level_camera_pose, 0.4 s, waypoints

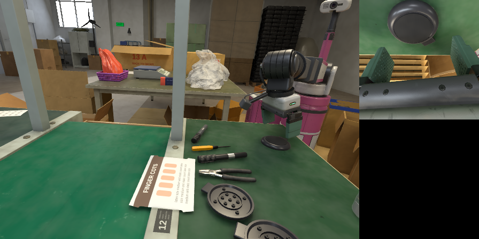R 314 208 529, 26 96 6, -22 -1 98, 94. Camera 269, 2 36 93, 100 -4 0
R578552382526596506478499598094

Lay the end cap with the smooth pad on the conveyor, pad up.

R580554381527596504485500599094
